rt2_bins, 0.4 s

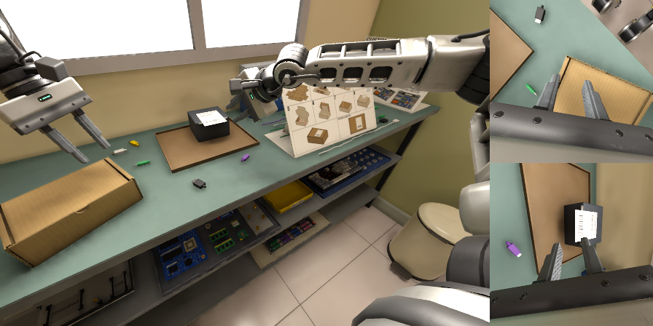R 575 -257 923, 71 26 -65, 62 20 76, 31. L 538 74 926, -17 -30 -94, -56 81 -15, 36. Base. Head -28 38. Camera 116 -41 1139, 69 -38 -61, -48 -88 0

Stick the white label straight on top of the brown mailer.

0 165 125 126 129 111 147 184 144 162 125 169 100 101 172 128 128 128 128 128
